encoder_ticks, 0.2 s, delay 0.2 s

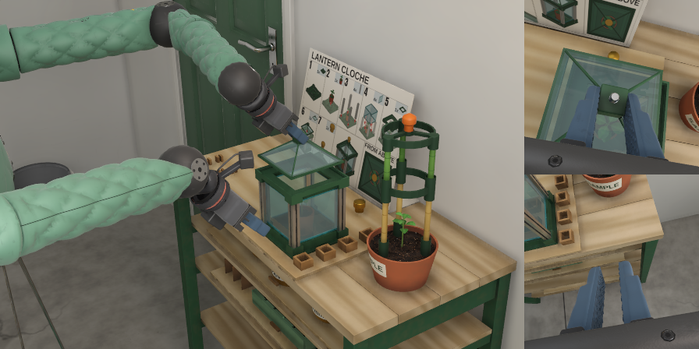R joints 39 105 -43 133 -105 41 31, 600 -517 235, 66 14 -74, 21 -98 0, 16. L joints 93 5 -89 95 -129 99 99, 791 -223 255, 65 15 -74, 22 -98 0, 24. Torso joints 628. Base. Camera 252 -1645 970, 27 84 -47, 95 -32 -4
2487,3241,1557,3558,851,2515,2406,16,3103,2104,1037,3131,580,3177,3174,24,628,0,0,2048

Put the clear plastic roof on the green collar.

2487,3240,1557,3559,849,2516,2407,16,3092,2082,1028,3116,568,3172,3185,16,628,0,0,2048
